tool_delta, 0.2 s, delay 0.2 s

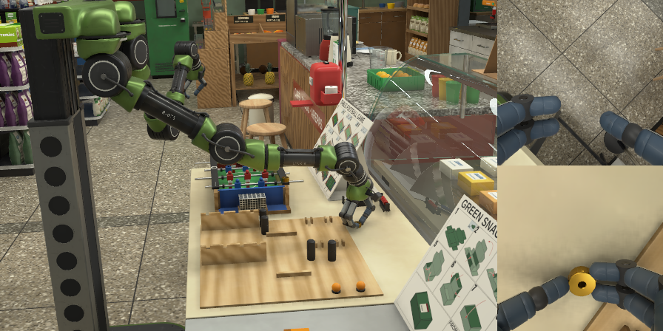R 303 757 1714, -5 100 -4, -78 -6 -63, 18, tips 0 -18 130, 12 17 131, -12 17 131. L -267 511 2579, -24 94 24, 71 0 71, 35, tips 0 27 129, 12 -26 130, -12 -26 130. Base. Camera 1559, -1 31 95, 100 4 0

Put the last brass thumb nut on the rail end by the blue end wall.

R500500500500500500484t500505498i500497499m500496498 L500500500500500500499t500500500i500500500m500500500 B500500500
